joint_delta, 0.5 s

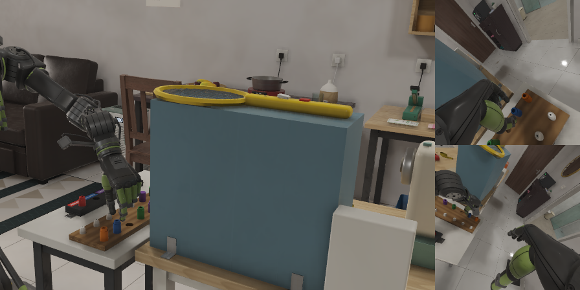R joints 89 36 -62 113 -117 104 -114, 482 -125 288, 0 0 -100, 100 0 0, 96, tips 15 -12 123, 21 106 124, 4 106 125, -13 107 122, -28 104 102. L joints 64 11 -54 58 37 -63 24, 683 68 65, 3 -2 -100, -97 24 -4, 19, tips 15 -23 125, 15 -71 125, 6 -43 74, -10 -40 66, -22 -39 59. Torso joints 342. Base. Camera 1472 -646 538, -55 79 -27, 81 58 4

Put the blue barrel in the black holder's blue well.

L478494497478488534496489t501493499i501507499m500500499r500500500l500500500 B500500500
